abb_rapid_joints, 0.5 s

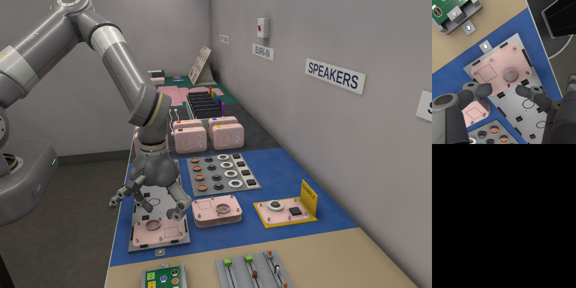R joints -60 59 -79 136 53 74 129, 417 -34 850, -2 2 -100, -79 61 3, 44, tips 0 -34 158, 30 124 157, 0 32 161, -30 124 158. Torso joints 731. Base. Camera 419 -644 1307, 22 89 -41, 97 -25 -2
MoveAbsJ [-60.1,59.2,-78.8,136.2,53.1,73.6,128.6], vmax, fine, tool0;
g_MoveTo 43.6;
Set_thumb [0.0,-34.5,157.6];
Set_index [30.3,124.3,157.2];
Set_middle [0.0,32.4,160.6];
Set_ring [-30.3,123.6,158.0];
Set_torso [730.9];
Set_base [0.0,0.0,0.0];

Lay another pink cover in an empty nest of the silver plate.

MoveAbsJ [-55.4,52.2,-72.5,128.9,47.2,65.3,99.3], vmax, fine, tool0;
g_MoveTo 43.7;
Set_thumb [0.0,-34.6,157.6];
Set_index [30.3,123.9,157.4];
Set_middle [0.0,32.5,160.5];
Set_ring [-30.3,124.8,157.0];
